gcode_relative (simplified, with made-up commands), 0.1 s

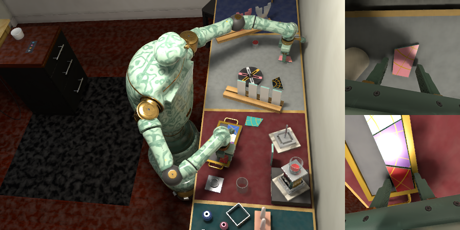R 436 -186 33, 1 1 -100, 100 7 1, 49. L 533 575 27, -1 1 -100, 6 -100 -1, 59. Base. Camera 801 -943 1635, -37 46 -81, 89 43 -17

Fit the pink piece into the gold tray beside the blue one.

T1 G91 G1 X-0.6 Y-0.1 Z0.5 A0.0 B0.0 C0.0 S57.4
T2 G91 G1 X0.0 Y-0.3 Z-2.4
